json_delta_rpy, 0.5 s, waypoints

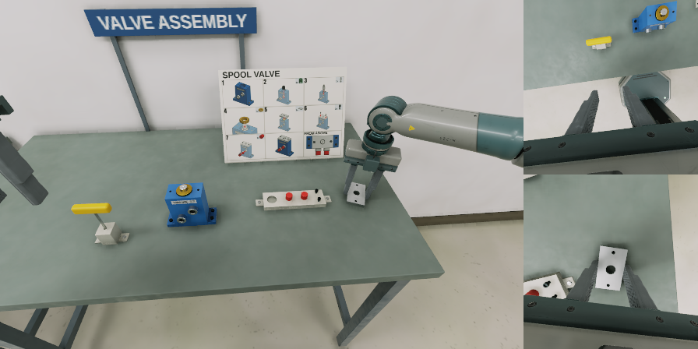R 603 -344 16, 0 0 -100, -42 -91 0, 50. L 406 321 296, 0 0 -100, -2 -100 0, 48. Camera 137 -8 559, 72 -7 -69, -10 -99 0

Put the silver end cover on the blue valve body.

{"right": {"position": {"x": -4.6, "y": 62.8, "z": 63.6}, "rotation": {"roll": 0.1, "pitch": -0.1, "yaw": -9.0}, "grip": 0.34}, "left": {"position": {"x": -0.2, "y": -0.2, "z": 0.1}, "rotation": {"roll": 0.1, "pitch": 0.0, "yaw": 0.0}}}
